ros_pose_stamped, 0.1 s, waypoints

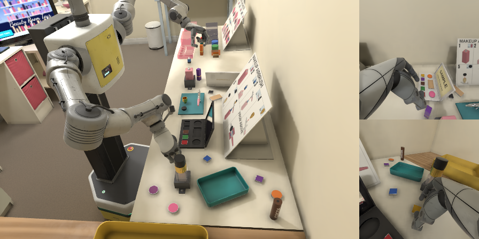R 533 -260 23, 33 18 -93, 51 -86 2, 19, tips 16 26 122, 17 75 124, 7 47 80, -11 44 71. L 452 420 198, 24 -53 -82, -91 -42 0, 16, tips 16 -28 122, 18 -73 123, 7 -47 80, -11 -44 71. Base. Camera 803 -876 778, -30 71 -64, 95 30 -10
right_pose: {position: {x: 0.5332, y: -0.2596, z: 0.0234}, orientation: {x: -0.946, y: -0.262, z: -0.185, w: 0.042}}
right_gripper: {position: 0.0191}
right_thumb: {thumb_x: 0.0156, thumb_y: 0.0258, thumb_z: 0.1221}
right_index: {index_x: 0.0174, index_y: 0.0752, index_z: 0.1236}
right_middle: {middle_x: 0.0068, middle_y: 0.0470, middle_z: 0.0800}
right_ring: {ring_x: -0.0107, ring_y: 0.0435, ring_z: 0.0712}
left_pose: {position: {x: 0.4523, y: 0.4201, z: 0.1982}, orientation: {x: 0.802, y: -0.514, z: 0.254, w: 0.165}}
left_gripper: {position: 0.0157}
left_thumb: {thumb_x: 0.0160, thumb_y: -0.0281, thumb_z: 0.1225}
left_index: {index_x: 0.0176, index_y: -0.0731, index_z: 0.1233}
left_middle: {middle_x: 0.0071, middle_y: -0.0468, middle_z: 0.0803}
left_ring: {ring_x: -0.0108, ring_y: -0.0439, ring_z: 0.0712}
base: {forward: 0.0000, left: 0.0000, turn_left: 0.000}

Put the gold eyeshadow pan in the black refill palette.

right_pose: {position: {x: 0.5328, y: -0.2595, z: 0.0171}, orientation: {x: -0.946, y: -0.262, z: -0.184, w: 0.042}}
right_gripper: {position: 0.0188}
right_thumb: {thumb_x: 0.0154, thumb_y: 0.0257, thumb_z: 0.1221}
right_index: {index_x: 0.0174, index_y: 0.0753, index_z: 0.1237}
right_middle: {middle_x: 0.0067, middle_y: 0.0470, middle_z: 0.0795}
right_ring: {ring_x: -0.0106, ring_y: 0.0436, ring_z: 0.0710}
left_pose: {position: {x: 0.4518, y: 0.4200, z: 0.1991}, orientation: {x: 0.800, y: -0.520, z: 0.250, w: 0.164}}
left_gripper: {position: 0.0161}
left_thumb: {thumb_x: 0.0156, thumb_y: -0.0266, thumb_z: 0.1226}
left_index: {index_x: 0.0172, index_y: -0.0724, index_z: 0.1233}
left_middle: {middle_x: 0.0071, middle_y: -0.0469, middle_z: 0.0800}
left_ring: {ring_x: -0.0108, ring_y: -0.0438, ring_z: 0.0707}
base: {forward: -0.0001, left: 0.0002, turn_left: 0.000}
